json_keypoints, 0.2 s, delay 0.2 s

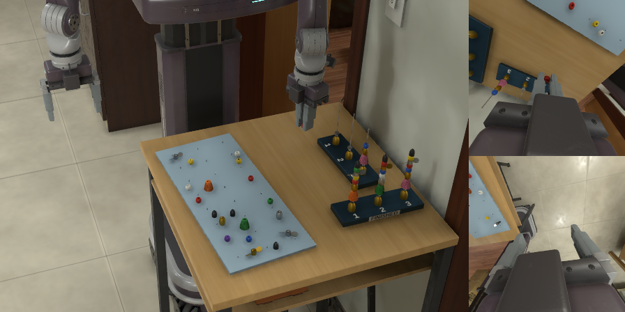R 315 -441 1025, 0 0 -100, 0 -100 0, 94. L 423 86 938, -1 -1 -100, -94 -33 1, 13. Camera 1735 -584 1937, -75 28 -60, 34 94 1
{"right": {"points": [315.6, -441.1, 1145.1, 315.5, -384.0, 1025.2, 315.5, -498.0, 1025.0]}, "left": {"points": [423.8, 86.2, 1057.7, 407.7, 80.2, 937.8, 438.5, 90.9, 937.6]}}

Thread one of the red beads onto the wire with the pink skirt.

{"right": {"points": [315.3, -441.0, 1145.1, 315.3, -384.0, 1025.1, 315.3, -498.0, 1025.1]}, "left": {"points": [480.8, 160.9, 1086.9, 466.8, 156.9, 967.0, 494.3, 165.8, 966.9]}}
